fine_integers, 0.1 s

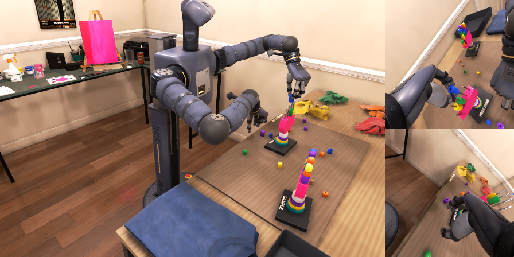R 366 59 895, 1 6 -100, 16 99 6, 52, tips 15 13 124, 24 80 125, 6 80 126, -10 40 66, -22 39 60. L 496 130 1062, 4 -3 -100, -75 66 -5, 15, tips 14 -29 124, 24 -60 126, 6 -59 124, -10 -43 56, -22 -42 51. Base. Camera 627 -922 1458, -45 73 -51, 85 53 1
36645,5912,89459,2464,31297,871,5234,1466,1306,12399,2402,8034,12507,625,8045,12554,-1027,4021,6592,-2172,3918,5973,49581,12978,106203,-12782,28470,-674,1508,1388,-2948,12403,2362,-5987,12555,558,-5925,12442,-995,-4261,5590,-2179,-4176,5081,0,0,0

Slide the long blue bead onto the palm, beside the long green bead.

36647,5911,89458,2462,31298,872,5256,1473,1316,12401,2398,7982,12509,622,8051,12550,-1032,4011,6592,-2177,3943,5920,49767,13118,105791,-12990,28883,-1072,23,1499,-3856,12195,2303,-5327,12342,643,-5583,12274,-1046,-4212,5652,-2133,-4152,5126,2,0,0
